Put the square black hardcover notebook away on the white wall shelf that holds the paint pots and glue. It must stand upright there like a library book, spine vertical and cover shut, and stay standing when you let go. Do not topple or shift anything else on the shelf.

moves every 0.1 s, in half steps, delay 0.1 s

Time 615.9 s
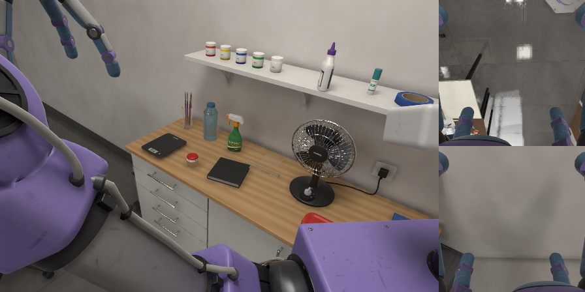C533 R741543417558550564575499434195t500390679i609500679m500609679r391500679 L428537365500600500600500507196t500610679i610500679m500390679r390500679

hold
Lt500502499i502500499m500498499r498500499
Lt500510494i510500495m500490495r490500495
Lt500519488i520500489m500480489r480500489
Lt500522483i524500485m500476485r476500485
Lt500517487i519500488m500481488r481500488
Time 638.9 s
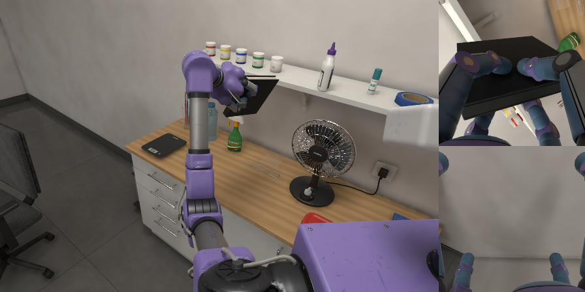C533 R741543417558550564575499433195t500390679i609500679m500609679r391500679 L530586475556550566501579439028t500524676i519506676m496476677r476496676

L566412510491482470500t498479487
L569420520491484470500t498479487
L572426525491486470500t498479487m516532478
L568436525494488473500t498478487
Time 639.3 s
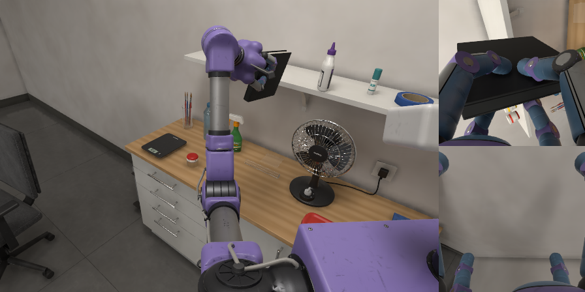C533 R741543417558550564575499433195t500390679i609500679m500609679r391500679 L542571478556545569522572435028t500524676i519506676m496476677r476496676

L555452524496492478500t498478487
L535472515498494485500t498478487m517532477
L513488506t498478487
L502496501503500497500t498478487
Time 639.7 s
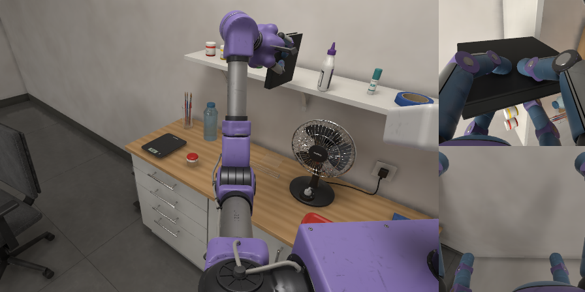C533 R741544417558550564575499433195t500390679i609500679m500609679r391500679 L554560483558541571537564433028t500524676i520506676m496476677r476495676

Lt498478487
Lt498478487m518532477
L507500511503500497500t498478487
L521502532503498497500t497478487
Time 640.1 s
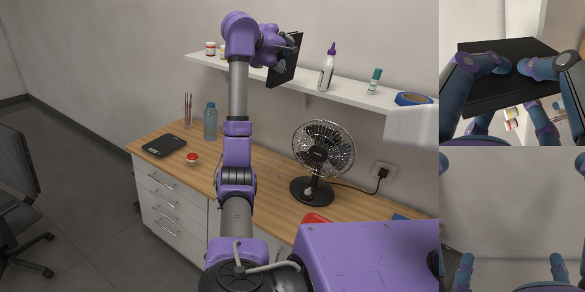C533 R741543417558550564575499434195t500390679i609500679m500609679r391500679 L555560483558540571538564433028t500524676i520506676m497476677r476495676

L538504554503498497500t497478487
L548504567503498497500t497478487m519532477
L552504575506498495500t497478487
L553504577t497478487r531522478
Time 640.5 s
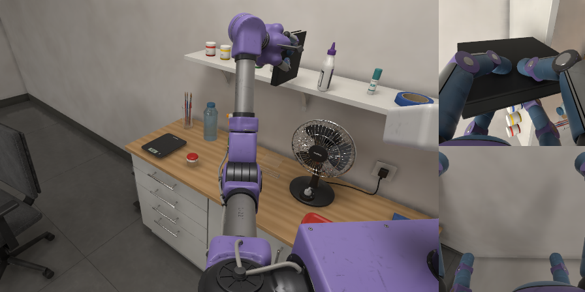C533 R741543417558550564575499433195t500390679i609500679m500609679r391500679 L563561495558539572539564434028t500524676i520506676m497476677r476495676

L554506576506498495500t497478486
L554504576t497478486m519533476
L551506572504496495500t497478487
L548506567t497478487m520533476
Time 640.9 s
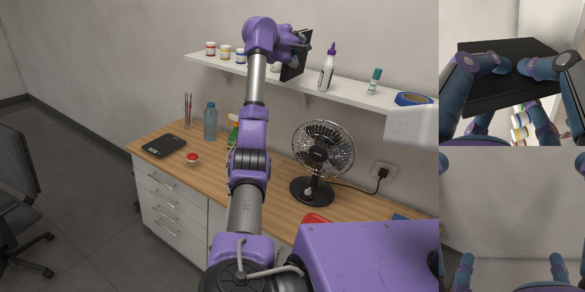C533 R741543417558550564575499433195t500390679i609500679m500609679r391500679 L574563512559537572541564435028t500524676i520506676m497476677r476495676

L541508557505496497500t497478487
L531510543t497478487i473476481
L521514527t497478487
L510514514t497478487
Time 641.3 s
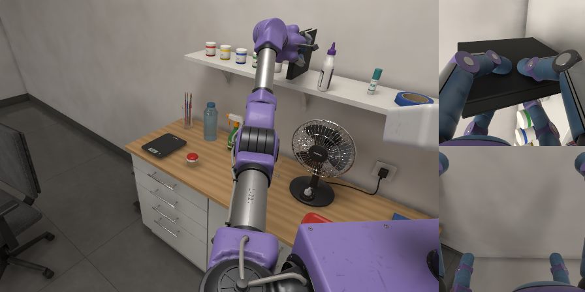C533 R741544417558550564575499433195t500390679i609500679m500609679r391500679 L582566523558535574542564436028t500524676i520506676m497476677r476495676

L503512503t497478487
L500510500t497478487
L500506500t497478487
L500504500t497478487m520533476
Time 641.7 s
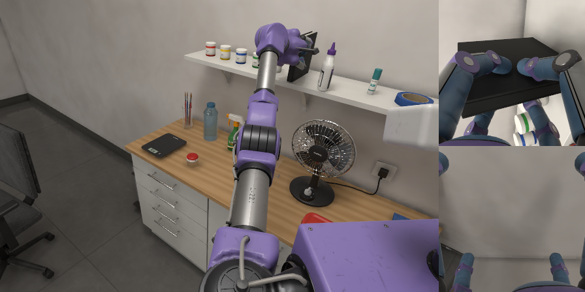C533 R741543417558550564575499434195t500390679i609500679m500609679r391500679 L583568524557535574543564437028t500524676i520506676m497476677r476495676

Lt497478487
Lt497478486
Lt497478486
L500504500500500500500t498487493i482489489m508522487r520511488
Lt500499499i498499499m501502499r502501499
Lt500502500i502500500m500498500r498500500
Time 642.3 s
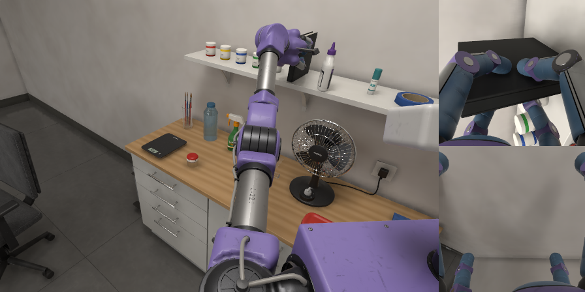C533 R741543417558550564575499434195t500390679i609500679m500609679r391500679 L583568524557535574543564436029t500524676i520506676m497476677r476494676

Lt500504500i504499500m501497500r496501500
L499504502t500510501i514498501m502491500r490503501
Lt500522502i526495502m503480501r479505502
Lt500517502i521495502m503481501r481505502
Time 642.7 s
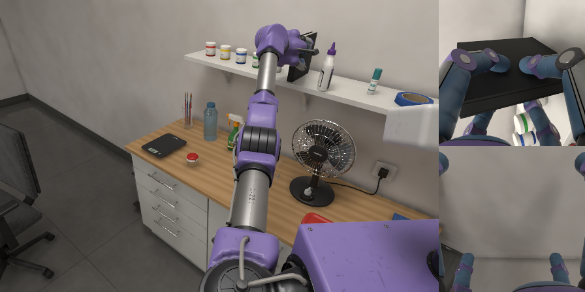C533 R741543417558550564575499434195t500390679i609500679m500609679r391500679 L583569524557535574543564437045t500533677i529505677m497468677r468495677

L500500500t500508501i511497501m502489501r489503501
Li503498501m501497501r497502501
hold
L495498494
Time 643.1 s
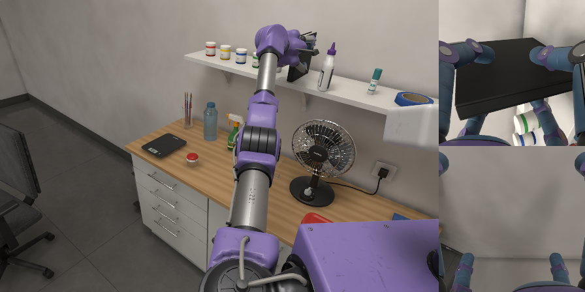C533 R741543417558550564575499434195t500390679i609500679m500609679r391500679 L583569524557535574543564437072t500545679i546500679m500454679r454499679

L486494483
L474490469
L462486453
L451484436
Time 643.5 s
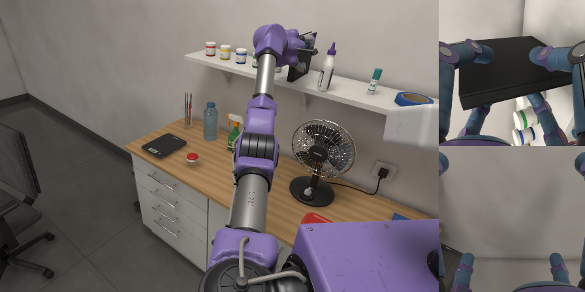C533 R741543417558550564575499434195t500390679i609500679m500609679r391500679 L579567519557535574543564437072t500545679i546500679m500454679r454500679

L442484423
L438484418
L436484417
L440486425
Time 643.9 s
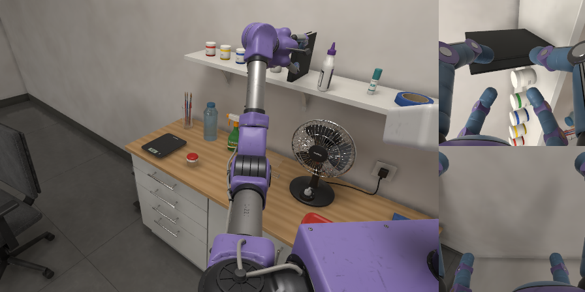C533 R741543417558550565575499434195t500390679i609500679m500609679r391500679 L567564503557534575544565437072t500545679i546500679m500454679r454500679

L450488438
L465492458
L485496481
hold
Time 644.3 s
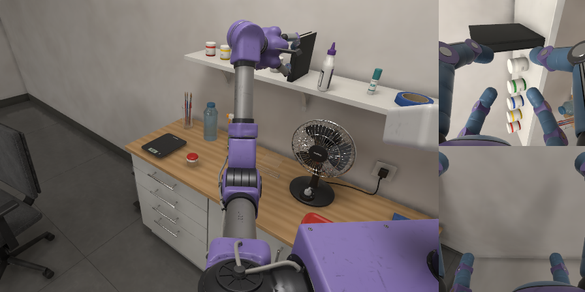C533 R741543417558550565575499434195t500390679i609500679m500609679r391500679 L558562491557534575544565437072t500545679i546500679m500454679r454500679

L500500500
hold
hold
hold
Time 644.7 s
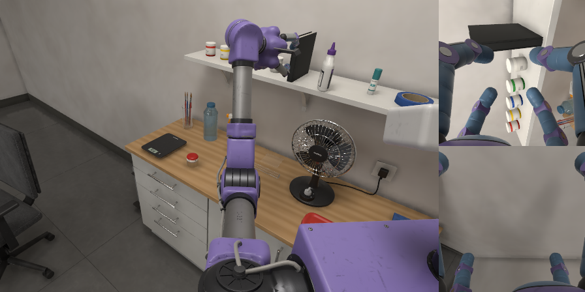C533 R741543417558550564575499434195t500390679i609500679m500609679r391500679 L558562491557535574543564437072t500545679i546500679m500454679r454500679

hold
hold
hold
hold
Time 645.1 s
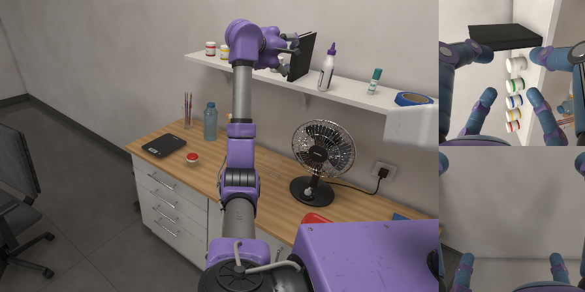C533 R741543417558550564575499434195t500390679i609500679m500609679r391500679 L558562491557535574543564437072t500545679i546500679m500454679r454500679

hold
hold
hold
